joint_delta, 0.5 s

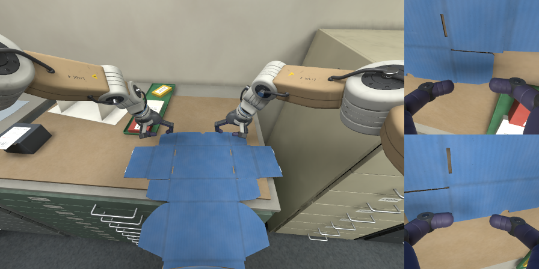R joints 95 6 -116 54 -50 17 59, 565 -103 72, 24 27 -93, 0 96 28, 42, tips 0 -30 130, 0 29 131. L joints 107 8 -148 67 -22 26 78, 564 167 71, 24 -23 -94, 0 97 -24, 41, tips 0 29 130, 0 -28 131. Torso joints 601. Base. Head 0 46. Camera 100 0 552, 69 0 -72, 0 -100 0

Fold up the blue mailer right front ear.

R441395451349523535489491t500505499i500495499 L417490543423431470428491t500496499i500505499 B500500500 E499500
